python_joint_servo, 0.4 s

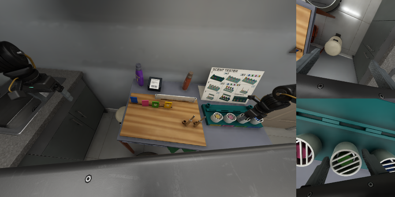R joints 85 78 -122 74 -53 9 -109, 356 -692 69, 0 0 -100, 31 -95 0, 71. L joints 135 56 -130 125 -76 19 150, 414 394 337, 0 0 -100, 4 100 0, 110. Torso joints 886. Base. Camera 122 -6 711, 57 -4 -82, -8 -100 0
right.servo_j([1.487, 1.370, -2.137, 1.296, -0.932, 0.151, -1.907])
right.gripper.move(0.071)
left.servo_j([2.362, 0.979, -2.267, 2.182, -1.332, 0.332, 2.620])
left.gripper.move(0.110)
torso.move(0.886)
base.move(0.000, 0.000, 0.000)

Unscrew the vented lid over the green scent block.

right.servo_j([1.371, 1.381, -1.973, 1.287, -0.978, 0.122, -0.928])
left.servo_j([2.362, 0.978, -2.267, 2.181, -1.332, 0.332, 2.620])
